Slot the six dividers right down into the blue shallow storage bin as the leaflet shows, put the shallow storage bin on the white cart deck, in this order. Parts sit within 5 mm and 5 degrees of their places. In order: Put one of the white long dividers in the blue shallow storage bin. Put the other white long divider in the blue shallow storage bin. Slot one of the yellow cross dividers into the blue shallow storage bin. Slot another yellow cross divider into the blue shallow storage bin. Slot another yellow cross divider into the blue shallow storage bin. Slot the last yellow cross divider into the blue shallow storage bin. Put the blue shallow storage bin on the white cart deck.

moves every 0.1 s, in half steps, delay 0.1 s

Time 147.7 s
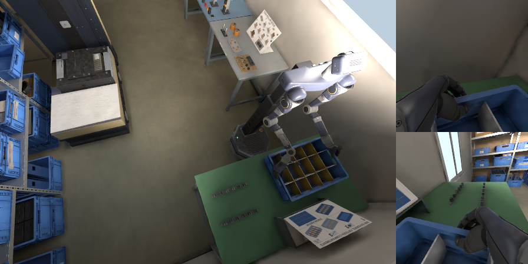C567 R700849300523573436406500467012t515532625i521560625m504559626r488555622l472556609e682813414 L838850349522573435406500467013t515466624i521439625m504439626r487445622l472445609e781813449

Rt503529487i499483493m501489495 Lt503474489i499517494m501512496
Rt503530486i499482493 Lt502479492i499513495m501510496
Ri498481492m500489495 Lr500501500l500501500
hold
hold
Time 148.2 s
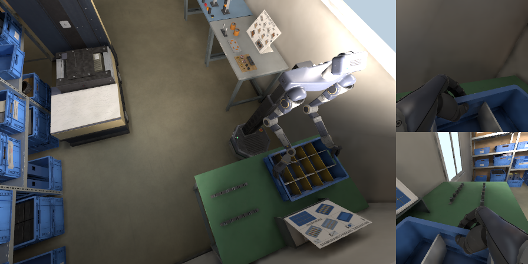C567 R700850300523573436406500467008t515535623i520559625m504558625r488552622l472554609e682813414 L838850349522573435406500467009t515465624i521441625m504441626r488447622l472445609e781813449

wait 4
L499496503
hold
hold
R497484503 L498480501
R497466503 L498464501
R498450501 L498448501t503476490i500514495m500511495
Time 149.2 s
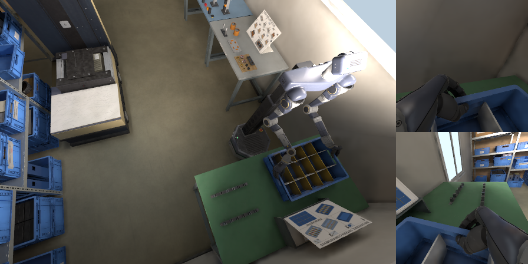C567 R700849300523574436406500467009t514535623i518559625m503559626r488552622l472554609e682813414 L838849349522574436406499467009t515465624i521441625m504441626r488447622l472445609e781813449

R499444503 L498440507t504473488i500516494
R497440514 L495440515t505470486i499517493m501512494
R493440522 L493446522
R488450535 L488454535i499517493m501513494
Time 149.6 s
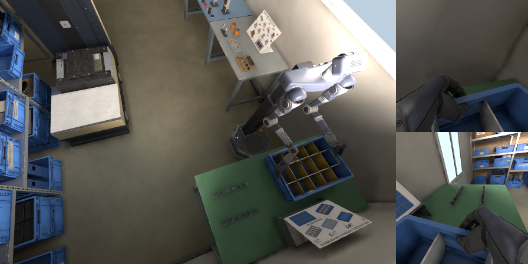C567 R699840301523573436406500467009t513535623i517559625m503559626r488553622l472555609e681813415 L837839349522573436406500467009t514465624i521441625m504441626r488447622l472445609e781813449

R485462544 L485460544l500501499
R484470543 L486468542
R487476533 L490476534
R493484520 L493486520
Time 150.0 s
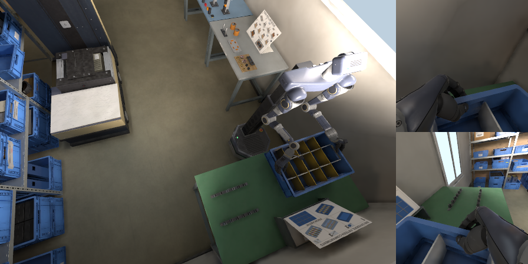C567 R697832308523573436406500467009t513535623i517559625m503559626r488553622l472555609e678813420 L835831357522573436406500467009t515465624i522441625m504441626r488447622l472446609e779813455

hold
hold
hold
hold
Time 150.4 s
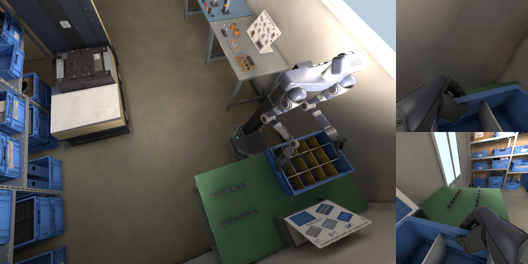C567 R696831310523573436406500467009t513535623i517559625m503559626r488553622l472555609e678813422 L834831359522573436406500467009t515465624i522441625m504441626r488447622l472446608e778813457

B500496497
B501490492
B502483486
B503477480
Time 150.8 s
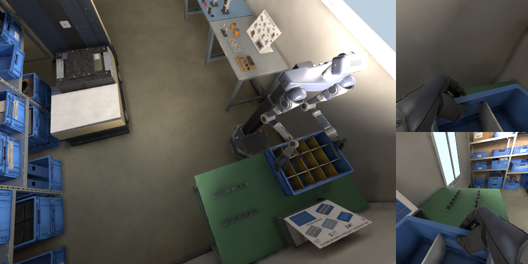C567 R694830310522573435405500468009t513535623i517559625m503559626r488553622l472555609e675813422 L832831357522573435405499468009t515465624i522441625m504441626r488447622l472446609e776813456

B503470474
B503463469
B504457465
B504453461
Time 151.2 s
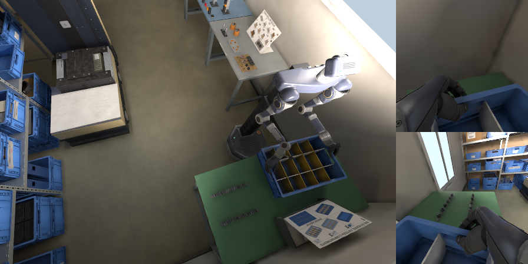C567 R671831307517573434403500475009t513535623i517559625m503559626r488553622l472555609e662813420 L812831343517573434403499475009t515465624i522441625m504441626r488447622l472446609e765813446

R496494506 B504448456
B505444452
B505440450
Lt506471487 B505437447
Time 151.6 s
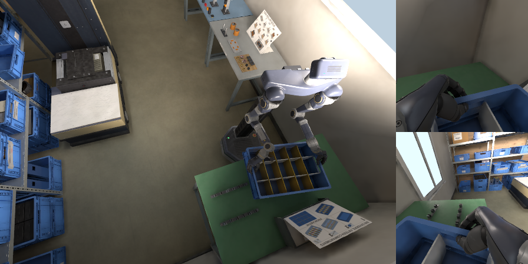C567 R631831307508573432401500488009t513535623i517559625m503559626r488553622l472555609e637813420 L776831324508573432401499488009t515465624i522441625m504441626r488447622l472446609e743813433

B505434445
B505433444
Rt505528487i502480491m502488494 B504432443
B504431442
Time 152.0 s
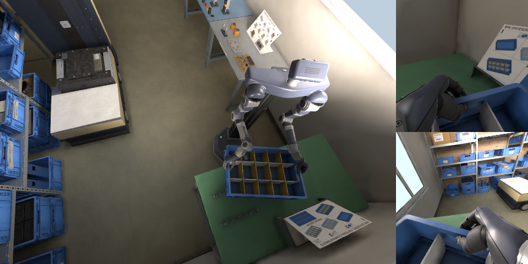C567 R581831314497573432400500505009t513535623i517559625m503559626r488553622l472555609e606813424 L727831306496573432400500505009t515465624i522441625m504441626r488447622l472446609e712813419

B505431443
Rt507529487i504479491m501487494 B505433444
B505435445
B504438447
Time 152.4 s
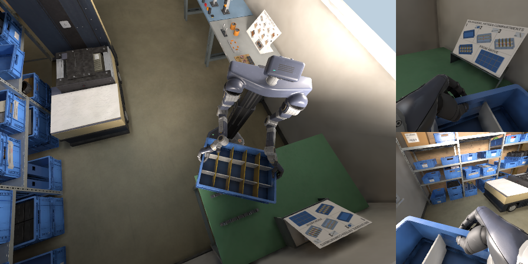C567 R531831330485573433403500523009t512535623i516558625m504559626r488553622l472555609e575813435 L673831297485573434403500522009t515465624i522441625m504441626r488447622l472446609e679813411

B504441450
B504445454
B505449458
B504454461
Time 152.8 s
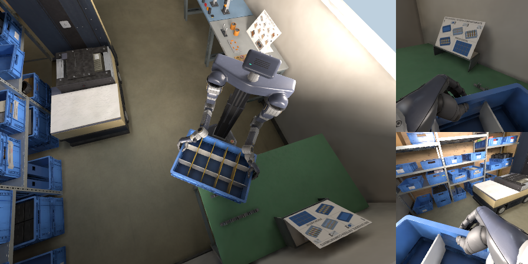C567 R489831352475573437407500537009t513535623i516558625m504559626r488553622l472555609e550813448 L625831297475573437407500537009t515465624i522441625m504441626r488447622l472446609e648813409

B504459466
B503465471
B503472476
B502478481
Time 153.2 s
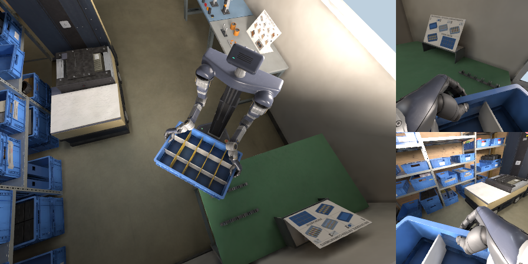C567 R463831371468573440412501547009t513535623i516558625m503559626r488553622l472555609e533813460 L592831302468573440412500547009t515465624i522441625m504441626r488447622l472446609e627813410

B502485487
B501492494
B501498497
B504499496
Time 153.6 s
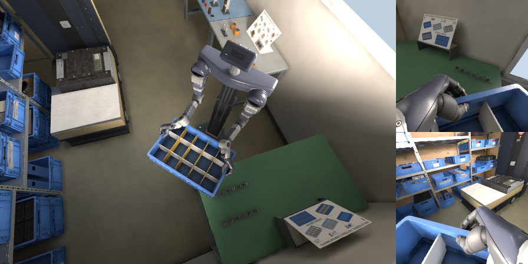C567 R453831379466573441414501551009t513535623i516558625m503559626r488553622l472555609e527813465 L579830305465573441414500551009t515465624i522441625m504441626r488447622l472446609e619813411

B509498492
B515496487
B520495482
B524494477
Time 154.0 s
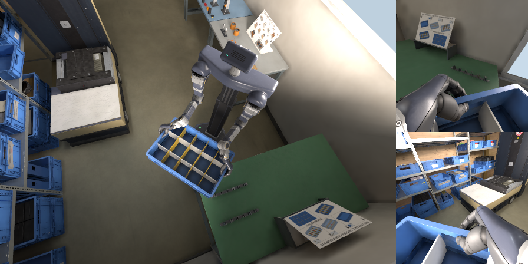C567 R451830379464573442415500553009t513534623i516558625m504559626r488553622l472555609e525813463 L575831302464573442415499553009t515465624i522441625m504441626r488447622l472446609e615813407

B529492473
B533491468
B537490464
Lt506471487i498518493m501514493 B541489461
